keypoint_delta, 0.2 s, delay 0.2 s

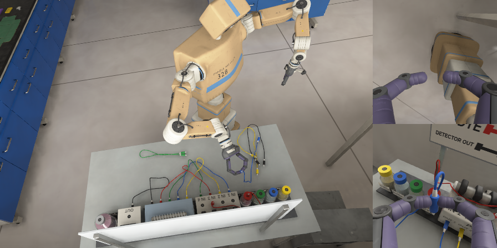R 172 1086 425, 41 47 -78, -85 -11 -52, 6, tips 0 -12 129, 0 10 130. L 528 1140 1060, -12 99 6, -44 0 -90, 21, tips 0 19 130, 0 -19 131. Base. Camera 1312, -7 83 56, 100 9 0

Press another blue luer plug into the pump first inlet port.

R493545461426445446430448467t500517487i500472477 L500500500497500496501500504t500500500i500500500
